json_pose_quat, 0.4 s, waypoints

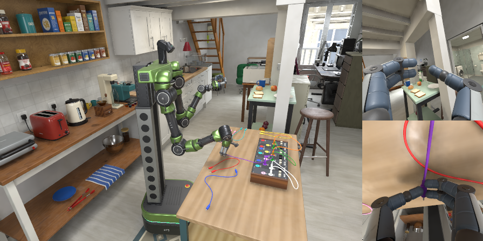R 470 -186 29, -11 10 -99, -43 -90 -4, 2, tips 0 -7 126, 12 11 130, -12 11 131. L 499 473 449, 69 52 51, 69 -69 -22, 21, tips 0 20 130, 12 -18 131, -12 -18 131. Base. Camera 353 -1549 877, -12 91 -39, 99 11 -5
{"right": {"position": [0.470, -0.186, 0.029], "rotation": [0.037, -0.973, 0.218, 0.063], "gripper": 0.002, "thumb": [0.000, -0.007, 0.126], "index": [0.012, 0.011, 0.130], "middle": [-0.012, 0.011, 0.131]}, "left": {"position": [0.499, 0.473, 0.449], "rotation": [0.379, -0.487, -0.096, -0.781], "gripper": 0.021, "thumb": [0.000, 0.020, 0.130], "index": [0.012, -0.018, 0.131], "middle": [-0.012, -0.018, 0.131]}, "base": [0.000, 0.000, 0.000]}

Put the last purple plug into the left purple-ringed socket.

{"right": {"position": [0.490, -0.115, 0.140], "rotation": [-0.049, -0.961, 0.226, -0.150], "gripper": 0.000, "thumb": [0.000, 0.011, 0.112], "index": [0.012, -0.006, 0.119], "middle": [-0.012, -0.008, 0.119]}, "left": {"rotation": [0.379, -0.488, -0.097, -0.781], "middle": [-0.012, -0.019, 0.131]}}
